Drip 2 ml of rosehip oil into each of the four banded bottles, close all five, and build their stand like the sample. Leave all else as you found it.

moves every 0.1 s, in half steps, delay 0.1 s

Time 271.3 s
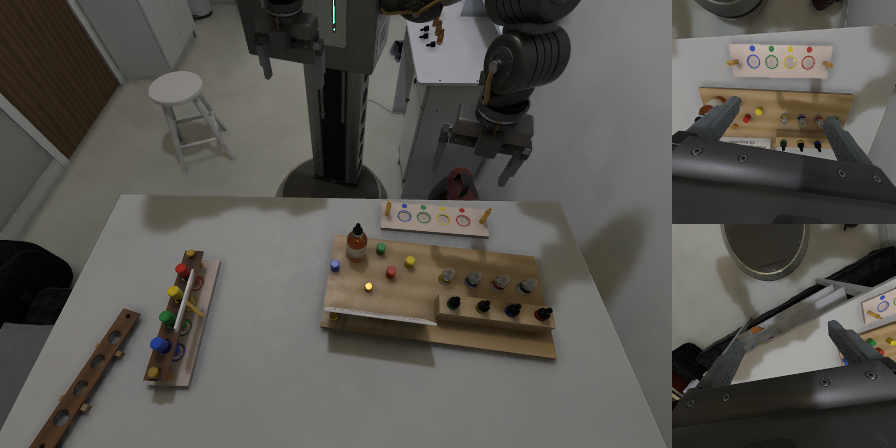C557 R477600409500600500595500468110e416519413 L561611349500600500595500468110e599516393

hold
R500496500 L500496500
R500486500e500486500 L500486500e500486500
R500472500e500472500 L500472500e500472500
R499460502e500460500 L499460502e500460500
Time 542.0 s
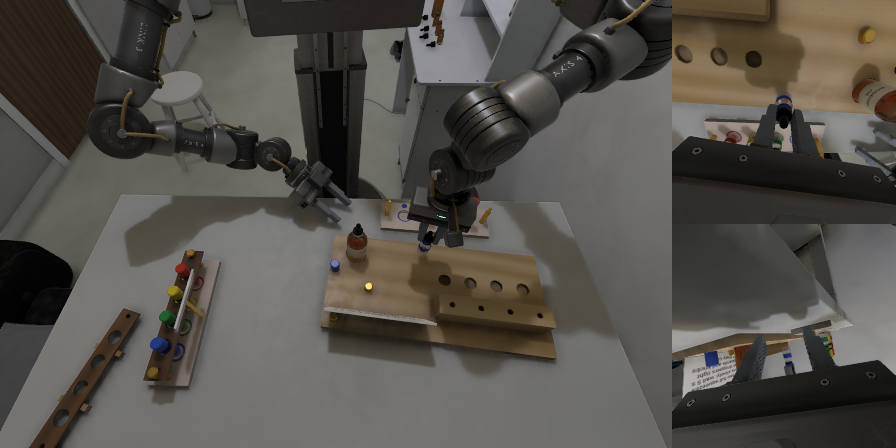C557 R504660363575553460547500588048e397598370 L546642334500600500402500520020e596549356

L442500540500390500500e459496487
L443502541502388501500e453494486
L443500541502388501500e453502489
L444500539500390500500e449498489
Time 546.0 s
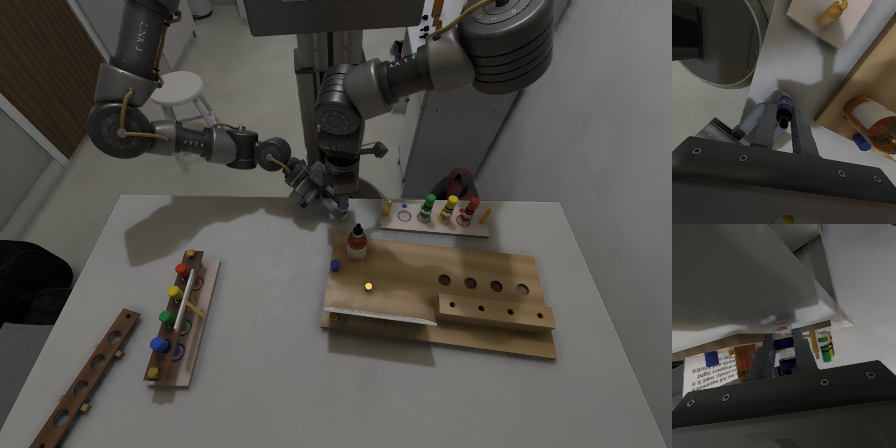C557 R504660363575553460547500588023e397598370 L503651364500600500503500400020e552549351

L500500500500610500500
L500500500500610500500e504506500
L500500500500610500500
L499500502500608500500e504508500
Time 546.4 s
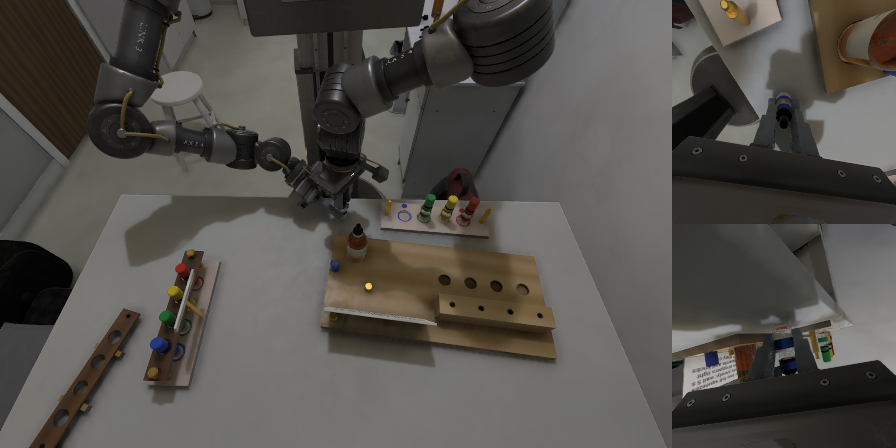C557 R504660363575553460547500588023e397598370 L503651364500600500429500430020e551547351

L499500502500610500500
L499500502500612500500e503500499
L502500501500610500500e500500500
L502500501500608500500e500498500
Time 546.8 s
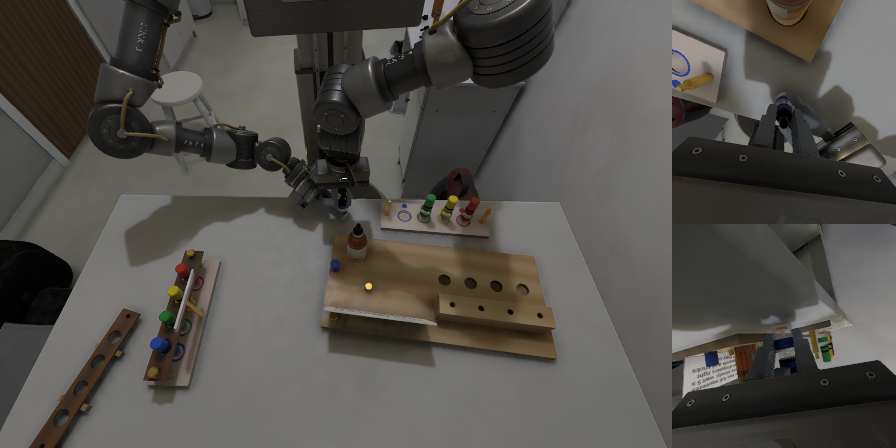C557 R504660364575553460547500588023e397598370 L503652364500600500400500504020e551547351

L502500501500610500500e502506501
R500500500 L500500500500610500500
L502500501500610500500e504506500
L502500501500612500500
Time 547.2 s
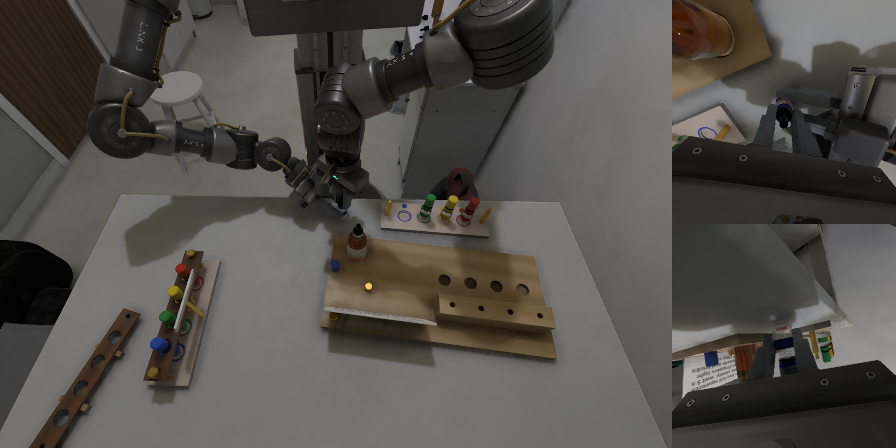C557 R504660363575553460547500588023e397598370 L503652364500600500433500575020e551547351

L502500501500610500500e500502500
L500500500500608500500e500502500
L499500502500600500500e497502501
L502500501500580500500e502508501
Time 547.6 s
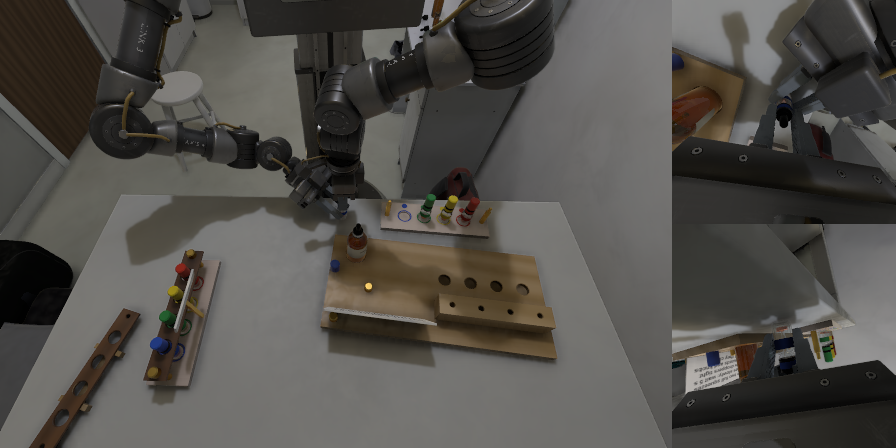C557 R504660363574553458549500587024e397599371 L503652364500600500506500600020e551548351

L503500499500554500500
L503500502501532498500
hold
hold
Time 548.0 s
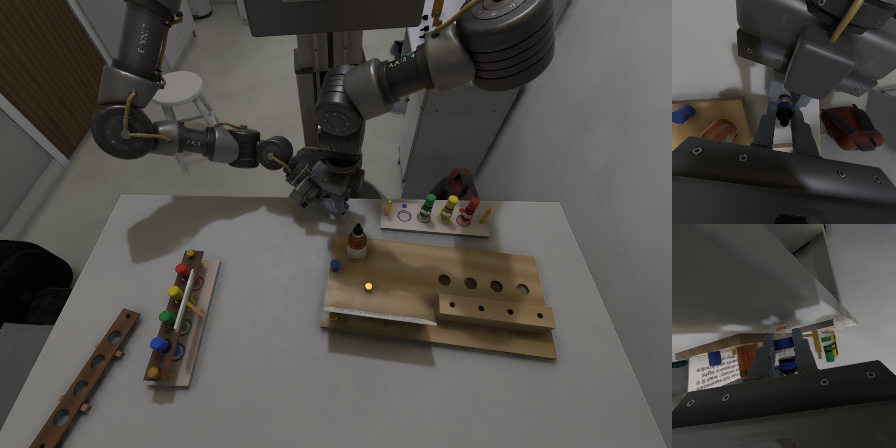C557 R504660363573553457550500587023e398599371 L503652364500600500544500590021e552548351

L502500501500506500500
L502500501
hold
L502500501500506500511
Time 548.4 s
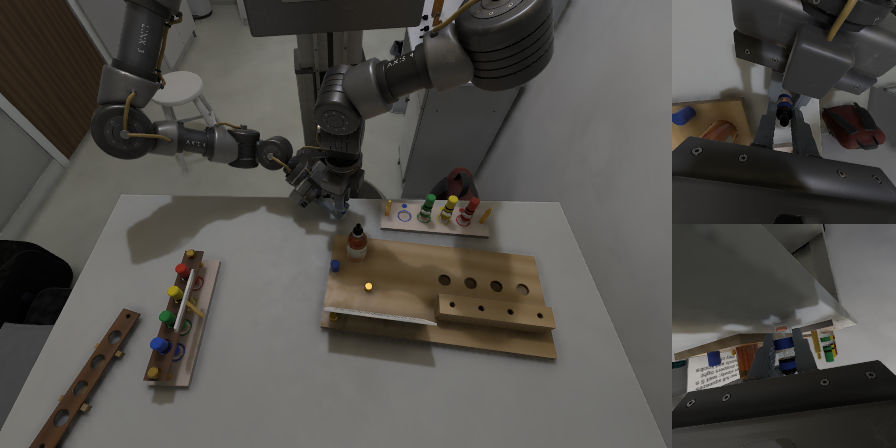C557 R504660363573553458550500587023e398599371 L503652364500600500545500590020e552548351

hold
hold
hold
hold
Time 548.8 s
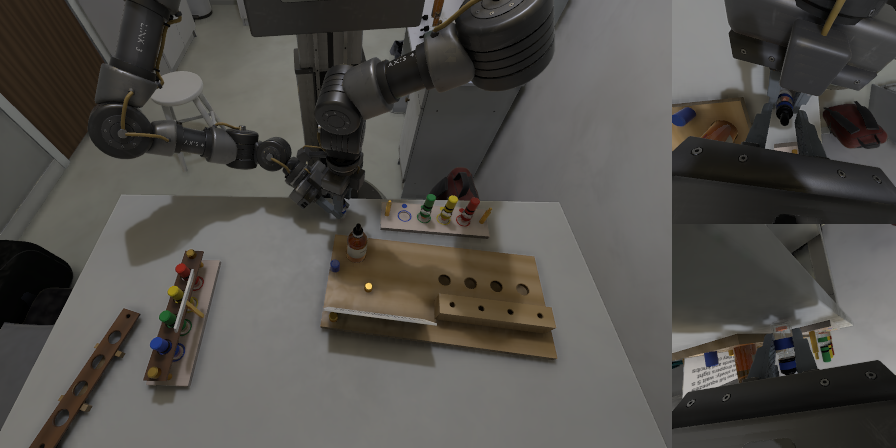C557 R504660364575553460547500588023e397598370 L503652364500600500546500589031e552548351

L498492499
L498482499
L499466495500498500500
L498452483500496500500
